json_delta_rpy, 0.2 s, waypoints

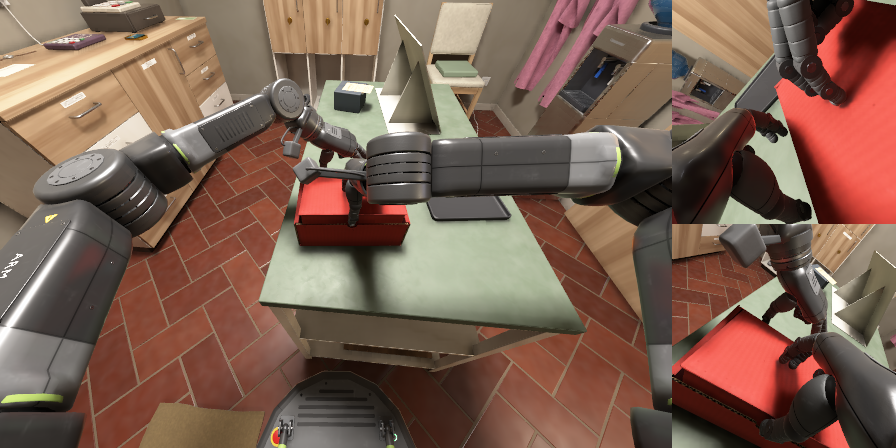R 493 -28 106, 11 11 -99, 99 3 12, 72, tips 14 4 125, 24 90 126, 6 92 126, -10 40 66, -21 39 60. L 635 -16 71, 18 -10 -98, -3 99 -10, 84, tips 15 3 124, 24 -96 126, 6 -96 125, -10 -41 66, -21 -39 59. Base. Head 0 41. Camera 168 0 444, 62 0 -78, 1 -100 0

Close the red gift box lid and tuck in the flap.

{"right": {"position": {"x": -2.2, "y": -0.1, "z": -11.1}, "rotation": {"roll": 0.0, "pitch": 0.6, "yaw": -0.1}, "grip": 0.58, "thumb": {"thumb_x": 0.0, "thumb_y": 1.3, "thumb_z": 0.0}, "index": {"index_x": -0.5, "index_y": 0.7, "index_z": 0.0}, "middle": {"middle_x": -0.7, "middle_y": -9.0, "middle_z": 0.2}, "ring": {"ring_x": 0.0, "ring_y": -0.2, "ring_z": -0.7}, "little": {"little_x": 0.2, "little_y": 0.2, "little_z": 0.0}}, "left": {"position": {"x": 0.3, "y": 0.0, "z": 0.1}, "thumb": {"thumb_x": 0.1, "thumb_y": -0.1, "thumb_z": 0.0}, "index": {"index_x": -0.1, "index_y": 0.8, "index_z": 0.0}, "middle": {"middle_x": 0.0, "middle_y": -0.6, "middle_z": -0.1}, "ring": {"ring_x": 0.0, "ring_y": -0.1, "ring_z": 0.0}, "little": {"little_x": 0.3, "little_y": 0.1, "little_z": 0.0}}, "head": {"pan": -0.1, "tilt": 0.1}}
